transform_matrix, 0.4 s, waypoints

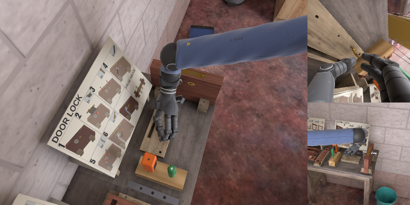R 728 -159 886, -44 47 -76, -87 -2 50, 11, tips 0 -18 176, 15 16 178, -15 16 178. Base. Camera 471 18 1769, 40 -23 -89, -58 -81 -5
matrix: -0.221 -0.868 -0.444 0.728 -0.882 -0.017 0.471 -0.159 -0.416 0.496 -0.762 0.886; gripper: 0.011; thumb: 0.000 -0.018 0.176; index: 0.015 0.016 0.178; middle: -0.015 0.016 0.178
base: 0.000 0.000 0.000

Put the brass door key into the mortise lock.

matrix: -0.221 -0.869 -0.443 0.729 -0.882 -0.015 0.470 -0.160 -0.415 0.495 -0.764 0.872; gripper: 0.012; index: 0.015 0.017 0.178
